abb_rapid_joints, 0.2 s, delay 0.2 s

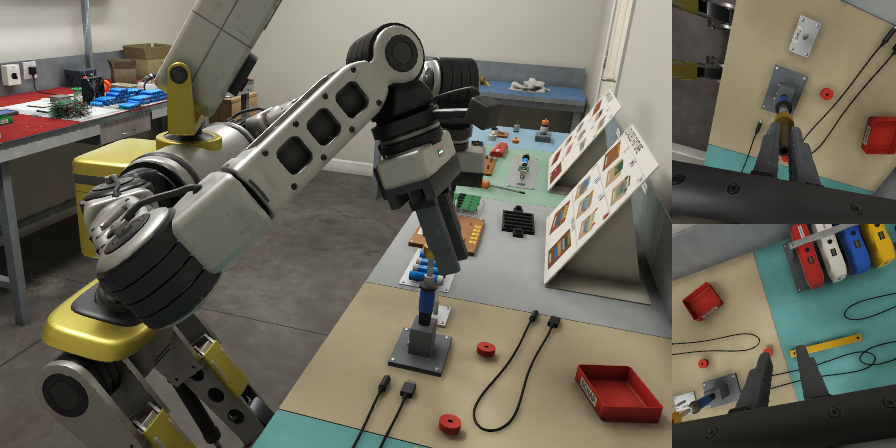R joints 106 56 -65 100 -96 111 51, 469 -304 268, 42 -8 -91, -19 -98 -1, 28. L joints 119 -2 -97 64 -60 96 156, 443 -59 207, 0 0 -100, 100 1 0, 11. Torso joints 275. Base. Camera 465 -912 517, -18 92 -35, 98 21 5
T_ROB_R: MoveAbsJ [105.7,55.7,-65.0,99.5,-95.7,111.1,51.4], vmax, fine, tool0;
T_ROB_R: g_MoveTo 27.9;
T_ROB_L: MoveAbsJ [119.4,-1.6,-96.6,64.1,-60.2,96.3,156.3], vmax, fine, tool0;
T_ROB_L: g_MoveTo 11.2;
Set_torso [275.5];
Set_base [0.0,0.0,0.0];

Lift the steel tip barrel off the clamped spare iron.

T_ROB_R: MoveAbsJ [105.8,55.6,-65.1,99.5,-95.7,111.1,51.5], vmax, fine, tool0;
T_ROB_L: MoveAbsJ [123.8,-4.1,-93.2,54.3,-59.1,104.3,144.4], vmax, fine, tool0;
T_ROB_L: g_MoveTo 0.0;
Set_base [-0.2,0.0,0.0];
